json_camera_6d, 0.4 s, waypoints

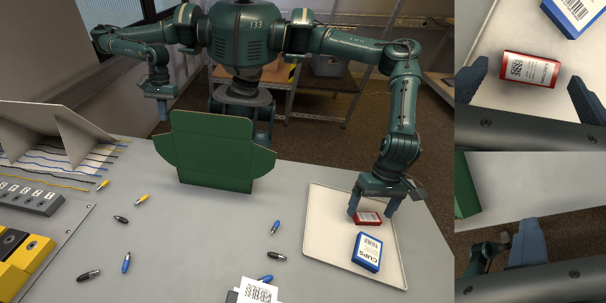R -237 -129 790, -4 88 48, -98 -13 15, 0. L 410 175 609, -3 89 46, -100 -4 2, 96. Base. Camera 581, 0 -74 -68
{"right": {"position": [-0.237, -0.129, 0.790], "rotation": [-0.190, 0.463, -0.866, -0.981, -0.128, 0.146], "gripper": 0.000}, "left": {"position": [0.410, 0.175, 0.609], "rotation": [-0.032, 0.464, -0.885, -0.999, -0.037, 0.016], "gripper": 0.096}, "base": [0.000, 0.000, 0.000]}

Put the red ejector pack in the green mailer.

{"right": {"position": [-0.237, -0.129, 0.790], "rotation": [-0.190, 0.463, -0.866, -0.981, -0.128, 0.147], "gripper": 0.000}, "left": {"position": [0.410, 0.185, 0.615], "rotation": [-0.032, 0.462, -0.887, -0.999, -0.037, 0.017], "gripper": 0.096}, "base": [0.000, 0.000, 0.000]}
